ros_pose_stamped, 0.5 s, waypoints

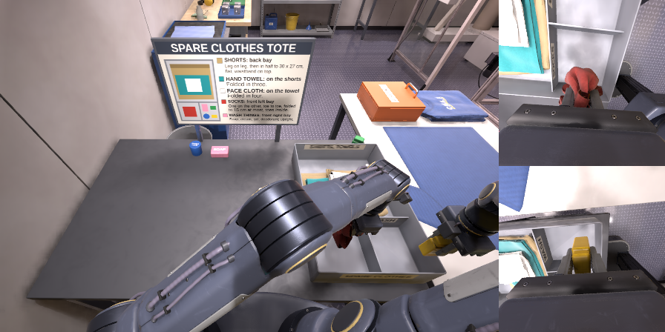R 286 -523 182, 0 0 -100, -100 1 0, 30. L 335 -290 191, 0 -1 -100, -100 0 0, 21. Base. Head 0 49. Camera 50 -4 785, 66 0 -75, 0 -100 0
right_pose: {position: {x: 0.2863, y: -0.5225, z: 0.1819}, orientation: {x: 0.705, y: -0.709, z: -0.001, w: 0.000}}
right_gripper: {position: 0.0299}
left_pose: {position: {x: 0.3348, y: -0.2900, z: 0.1909}, orientation: {x: 0.708, y: -0.707, z: 0.002, w: 0.002}}
left_gripper: {position: 0.0205}
base: {forward: 0.0000, left: 0.0000, turn_left: 0.000}
head: {pan: 0.001, tilt: 0.850}

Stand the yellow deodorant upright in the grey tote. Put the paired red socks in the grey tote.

right_pose: {position: {x: 0.2911, y: -0.5255, z: 0.0988}, orientation: {x: 0.705, y: -0.709, z: 0.000, w: 0.001}}
right_gripper: {position: 0.0274}
left_pose: {position: {x: 0.3341, y: -0.2762, z: 0.0673}, orientation: {x: 0.708, y: -0.707, z: 0.003, w: 0.003}}
left_gripper: {position: 0.0186}
head: {pan: 0.002, tilt: 0.848}
